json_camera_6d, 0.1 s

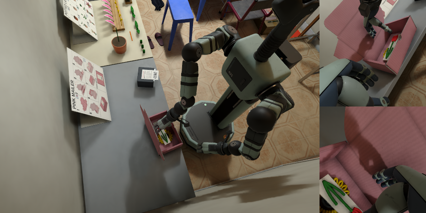R 20 131 1098, -5 40 91, -88 42 -23, 81, tips 13 -10 103, 18 88 105, 3 89 105, -10 89 102. L 238 224 1027, -12 30 95, 99 10 10, 32, tips 13 -17 105, 17 -62 105, 3 -62 106, -10 -62 102. Base. Camera 1161, 4 -41 -91
{"right": {"position": [0.020, 0.131, 1.098], "rotation": [0.477, 0.813, -0.334, -0.877, 0.420, -0.233], "gripper": 0.081, "thumb": [0.013, -0.010, 0.103], "index": [0.018, 0.088, 0.105], "middle": [0.003, 0.089, 0.105], "ring": [-0.010, 0.089, 0.102]}, "left": {"position": [0.238, 0.224, 1.027], "rotation": [0.062, -0.949, 0.308, 0.990, 0.097, 0.098], "gripper": 0.032, "thumb": [0.013, -0.017, 0.105], "index": [0.017, -0.062, 0.105], "middle": [0.003, -0.062, 0.106], "ring": [-0.010, -0.062, 0.102]}, "base": [0.000, 0.000, 0.000]}

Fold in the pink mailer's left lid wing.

{"right": {"position": [0.018, 0.122, 1.103], "rotation": [0.571, 0.775, -0.270, -0.815, 0.495, -0.302], "gripper": 0.073, "thumb": [0.013, -0.002, 0.104], "index": [0.018, 0.080, 0.106], "middle": [0.003, 0.080, 0.105], "ring": [-0.010, 0.081, 0.102]}, "left": {"position": [0.219, 0.231, 1.018], "rotation": [0.002, -0.962, 0.271, 0.992, 0.036, 0.119], "gripper": 0.046, "thumb": [0.013, -0.009, 0.105], "index": [0.017, -0.070, 0.105], "middle": [0.003, -0.071, 0.106], "ring": [-0.010, -0.070, 0.102]}, "base": [0.000, 0.000, 0.000]}
